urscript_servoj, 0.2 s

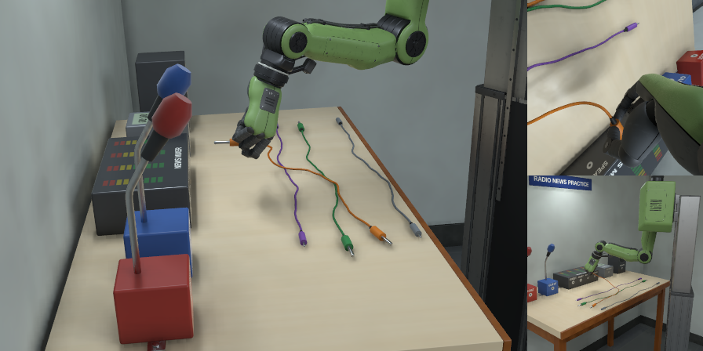R joints 1 4 103 -78 -82, 467 -238 915, 28 -65 -70, 37 75 -55, 3, tips 19 33 106, 19 58 109, 6 45 63, -10 44 55. Torso joints 870. Base. Camera 1097 839 1361, -49 -78 -38, -84 55 -3
servoj([0.0147, 0.0737, 1.8040, -1.3538, -1.4348])
rq_move(247)
set_thumb([0.019, 0.033, 0.106])
set_index([0.019, 0.058, 0.109])
set_middle([0.006, 0.045, 0.063])
set_ring([-0.010, 0.044, 0.055])
set_torso([0.870])
set_base([0.000, 0.000, 0.0000])

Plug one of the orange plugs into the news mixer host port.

servoj([0.0546, 0.0761, 1.6719, -1.2918, -1.4432])
rq_move(255)
set_thumb([0.019, 0.039, 0.104])
set_index([0.020, 0.050, 0.104])
set_middle([0.006, 0.044, 0.063])
set_base([0.000, 0.000, 0.0002])
